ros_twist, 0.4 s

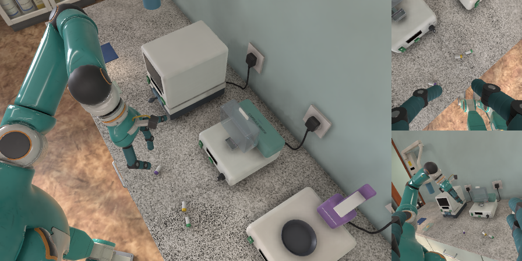R 276 -114 455, 22 97 -7, 94 -23 -27, 126, tips 0 -75 146, 12 74 147, -12 74 147. L 338 299 290, 36 -7 -93, 2 -100 8, 75, tips 0 27 145, 12 -102 129, -12 -26 147. Camera 527 43 911, -14 48 -87, 97 24 -2

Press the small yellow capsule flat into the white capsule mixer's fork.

right_twist: {linear: {x: 0.000, y: 0.000, z: 0.000}, angular: {x: 0.00, y: 0.00, z: 0.00}}
right_gripper: {position: 0.126}
right_thumb: {thumb_x: 0.000, thumb_y: 0.000, thumb_z: 0.000}
right_index: {index_x: 0.000, index_y: 0.000, index_z: 0.000}
right_middle: {middle_x: 0.000, middle_y: 0.000, middle_z: 0.000}
left_twist: {linear: {x: 0.098, y: -0.046, z: -0.217}, angular: {x: 0.20, y: 0.02, z: -0.06}}
left_gripper: {position: 0.074}
left_thumb: {thumb_x: 0.000, thumb_y: 0.000, thumb_z: 0.000}
left_index: {index_x: 0.000, index_y: 0.000, index_z: 0.000}
left_middle: {middle_x: 0.000, middle_y: 0.000, middle_z: 0.000}
